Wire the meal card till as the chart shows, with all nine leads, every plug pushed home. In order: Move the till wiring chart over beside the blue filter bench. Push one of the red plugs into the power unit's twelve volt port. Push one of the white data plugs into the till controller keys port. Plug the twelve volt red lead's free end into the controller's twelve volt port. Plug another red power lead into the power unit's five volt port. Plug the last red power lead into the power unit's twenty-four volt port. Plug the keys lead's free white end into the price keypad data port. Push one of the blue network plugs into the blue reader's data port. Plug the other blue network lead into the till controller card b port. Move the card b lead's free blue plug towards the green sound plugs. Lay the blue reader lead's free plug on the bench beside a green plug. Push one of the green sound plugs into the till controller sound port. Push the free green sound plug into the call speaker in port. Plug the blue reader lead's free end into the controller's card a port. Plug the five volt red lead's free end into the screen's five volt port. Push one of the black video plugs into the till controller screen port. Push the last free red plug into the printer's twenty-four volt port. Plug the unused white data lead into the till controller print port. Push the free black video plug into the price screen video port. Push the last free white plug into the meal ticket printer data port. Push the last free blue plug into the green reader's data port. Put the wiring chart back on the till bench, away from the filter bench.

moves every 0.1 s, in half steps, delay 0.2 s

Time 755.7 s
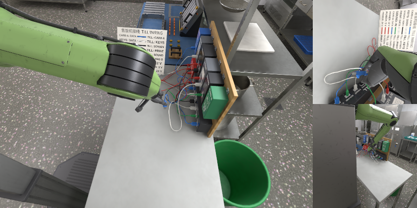C551 R518651374571571503458539582002t516535624i516560625m507545563r490543556e493547310

R505498495489482486500
R507498493489482486500
R509496494487480483500
R511496494487480483500
R509498494489480486500
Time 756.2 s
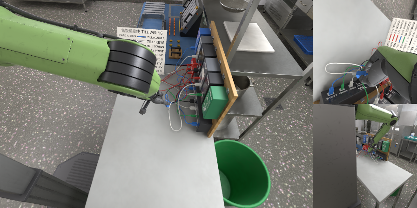C551 R520650372578561509451552570002t516535624i516560625m507545563r490543556e493547311

R512498492489480486500
R514498492489480486500
R516498493489480486500
R516498493489480484500
R516498493489480484500
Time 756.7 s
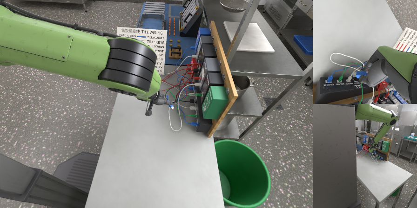C551 R524649371584550520448568551002t516535624i516560625m507545563r490543556e493546311

R518498491489482486500
R520500492489480486500
R520500492489480486500
R520500492489480486500
R522500490489482486500
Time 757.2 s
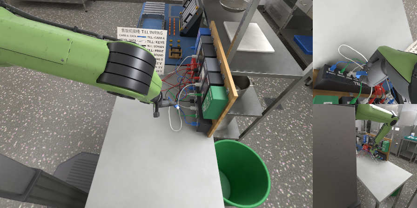C551 R529649369586541530450579535002t516535624i516560625m507545563r490543556e493547310

R513500494494488491500
hold
hold
R511498496495492495500
R522500492490484488500
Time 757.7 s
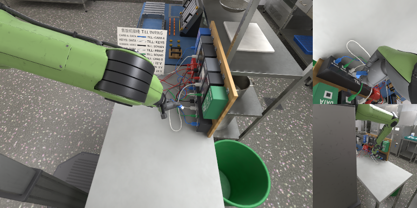C551 R533648368585535538454586523002t516535624i516560625m507545563r490543556e492549308

R527500489489480486500
R527500489489478486500
R529500489489478486500
R529500487489480486500
R529502487491480486500
